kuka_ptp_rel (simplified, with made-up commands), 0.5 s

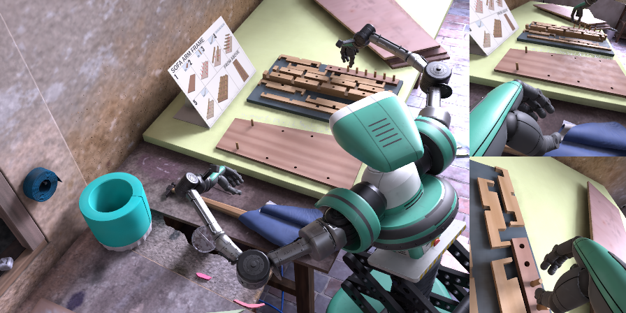R joints 134 66 -103 67 78 -66 30, 689 -532 121, 0 0 -100, 89 -45 0, 28, tips 15 25 124, 23 68 126, 6 68 125, -10 41 66, -21 39 60. L joints 100 78 -60 91 138 -89 -12, 499 294 172, -48 -46 -75, -70 71 1, 31, tips 15 -24 124, 22 -70 126, 4 -70 125, -13 -71 121, -27 -72 109. Torso joints 60. Base. Camera -406 944 1445, 57 -41 -71, -68 -73 -12

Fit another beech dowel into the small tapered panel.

R: PTP_REL {A1 -1.42, A2 0.79, A3 -0.14, A4 0.94, A5 -0.43, A6 1.49, A7 0.72}
R: GRIP(18.5)
R: SET_thumb({thumb_x -0.1, thumb_y 4.3, thumb_z 0.0})
R: SET_index({index_x 0.0, index_y -5.0, index_z 0.0})
R: SET_middle({middle_x 0.0, middle_y -5.0, middle_z 0.0})
L: PTP_REL {A1 0.03, A2 -0.06, A3 0.00, A4 0.01, A5 -0.05, A6 0.02, A7 0.08}
L: GRIP(31.5)
